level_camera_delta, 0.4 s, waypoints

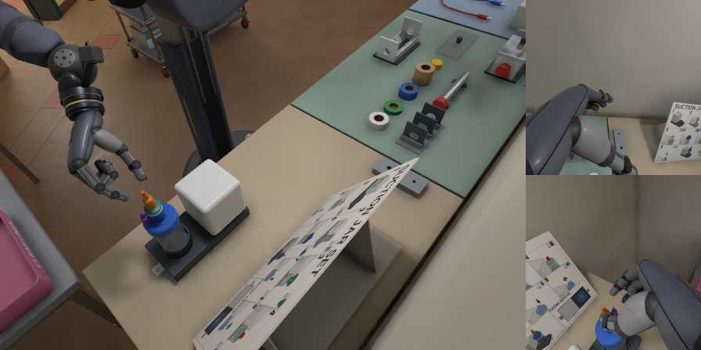R -262 437 329, 62 72 -32, -42 -4 -91, 17, tips 15 24 125, 15 69 126, 6 43 73, -10 40 66, -22 40 59. L 298 307 691, -48 59 -65, -82 -4 56, 96, tips 15 12 123, 21 -106 124, 4 -106 125, -13 -107 122, -28 -104 102. Camera 683, -7 79 61, 100 9 0

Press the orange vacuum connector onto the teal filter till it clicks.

R441472532500500500500t500500500i500500500m500500500r500500499l500500499 L500500501
